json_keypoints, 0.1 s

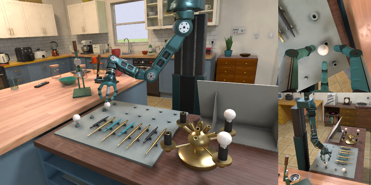R 378 -395 97, 16 -20 -97, -79 -61 -1, 59, tips 0 -38 153, 33 19 153, -32 19 152. Base. Camera 1201 335 481, -82 -48 -31, -49 87 -6
{"arm": {"points": [358.6, -370.8, 213.2, 409.0, -370.7, 97.4, 346.5, -418.5, 96.9], "thumb": [0.0, -37.8, 152.7], "index": [32.8, 18.9, 152.8], "middle": [-32.2, 18.6, 152.4]}, "base": [0.0, 0.0, 0.000]}

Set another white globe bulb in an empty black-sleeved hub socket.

{"arm": {"points": [357.7, -371.0, 209.4, 408.2, -371.5, 93.6, 345.7, -419.2, 93.3], "thumb": [0.0, -37.9, 152.7], "index": [32.9, 19.0, 152.8], "middle": [-32.1, 18.9, 152.3]}}
